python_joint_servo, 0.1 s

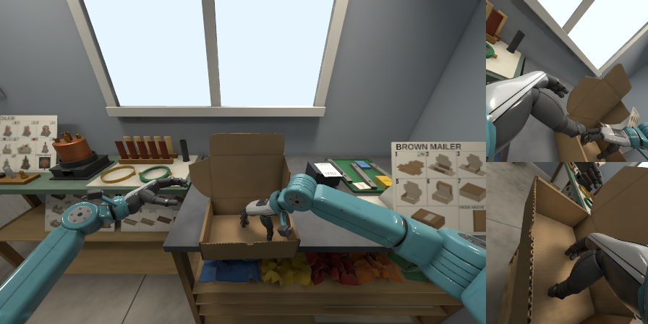R joints 82 30 -72 97 66 -61 8, 569 -44 817, 1 0 -100, 58 82 0, 76, tips 15 1 125, 21 94 126, 4 90 125. L joints 39 38 -11 93 107 -47 28, 606 197 942, 1 -100 -8, -100 -1 0, 76, tips 15 -1 125, 21 -92 125, 4 -92 125. Torso joints 180. Base. Head 0 29. Camera 214 0 1259, 88 0 -48, 0 -100 0
right.servo_j([1.435, 0.529, -1.258, 1.684, 1.157, -1.069, 0.137])
right.gripper.move(0.076)
right.move_thumb(0.015, 0.001, 0.125)
right.move_index(0.021, 0.094, 0.126)
right.move_middle(0.004, 0.090, 0.125)
left.servo_j([0.674, 0.665, -0.185, 1.621, 1.864, -0.824, 0.496])
left.gripper.move(0.076)
left.move_thumb(0.015, -0.001, 0.125)
left.move_index(0.021, -0.092, 0.125)
left.move_middle(0.004, -0.092, 0.125)
torso.move(0.180)
base.move(0.000, 0.000, 0.000)
head.move(-0.001, 0.501)

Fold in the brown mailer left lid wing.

right.servo_j([1.430, 0.514, -1.274, 1.656, 1.161, -1.082, 0.129])
right.gripper.move(0.060)
right.move_thumb(0.015, 0.012, 0.125)
right.move_index(0.021, 0.088, 0.126)
right.move_middle(0.004, 0.088, 0.125)
left.servo_j([0.747, 0.615, -0.242, 1.569, 1.811, -0.799, 0.515])
left.move_thumb(0.016, -0.001, 0.124)
